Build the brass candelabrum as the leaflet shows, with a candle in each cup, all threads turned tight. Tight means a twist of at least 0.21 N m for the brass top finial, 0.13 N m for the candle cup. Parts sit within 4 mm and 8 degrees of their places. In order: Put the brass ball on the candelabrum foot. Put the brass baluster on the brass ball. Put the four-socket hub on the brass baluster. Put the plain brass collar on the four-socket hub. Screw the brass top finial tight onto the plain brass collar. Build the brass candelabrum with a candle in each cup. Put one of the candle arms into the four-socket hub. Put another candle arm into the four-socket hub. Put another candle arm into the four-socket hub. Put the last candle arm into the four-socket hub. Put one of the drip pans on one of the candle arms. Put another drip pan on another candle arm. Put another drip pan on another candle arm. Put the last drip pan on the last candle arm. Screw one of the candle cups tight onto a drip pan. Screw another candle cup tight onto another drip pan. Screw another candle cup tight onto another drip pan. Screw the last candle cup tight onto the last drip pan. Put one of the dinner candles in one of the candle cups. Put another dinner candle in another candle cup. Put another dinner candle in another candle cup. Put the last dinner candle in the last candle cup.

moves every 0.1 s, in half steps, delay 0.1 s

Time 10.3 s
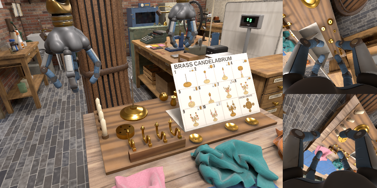C527 R441559394500600500596500528091t500444679i556500679m500555679r445500679e343476425 L547546479500600500433500574060t500539679i539500678m500461678r461500678e608463563

R528498502500494500500 L507500527500494500500e506498523 B503507483
R531498503499492498500 L508498529500492500500e505496521 B503508480
R533498501499492498500 L509498533500492500500e507498527 B504508479
R536498502498492501500 L510498535501492502500e505502528 B505508479
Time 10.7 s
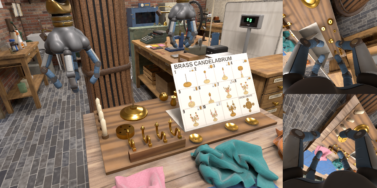C527 R441559394500600500596500528091t500444679i556500679m500555679r445500679e343476428 L547546479500600500433500574060t500539679i539500678m500461678r461500678e612463560

R537496501498490501500 L510498532501492502500e507500527 B505509478
R538498502500490500500 L509502533500490500500 B504509477
R536500502500492500500 L508502536500490500500 B504509477
R537494501499492498500e537494479 L510494535500492500500 B505509477
